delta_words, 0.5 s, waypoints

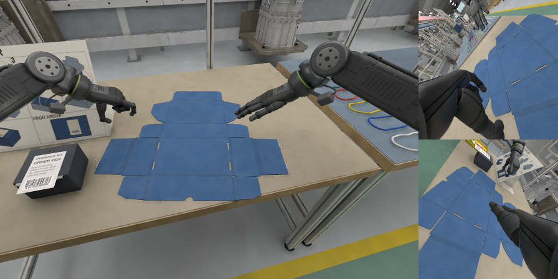R 163 352 415, 3 100 -1, -97 3 23, 25, tips 47 87 63, 22 120 82, 3 129 85, -14 117 87, -33 100 75. L -259 366 457, 6 99 15, -95 11 -30, 37, tips 13 -4 98, 13 -71 95, 5 -36 63, -8 -34 56, -18 -33 50. Base. Head 0 45. Camera 472, 0 71 71, 100 0 0

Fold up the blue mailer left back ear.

R left 12 down 53 away 9 tipnear 1 ccw 4 tipright 4 open 1t500500499i500500500m500499501r499504495l500503497 L right 35 down 90 away 41 tipaway 5 tipright 2 close 11t500493492i500503496m500500499r500500501l500500500 B500501500 E502500
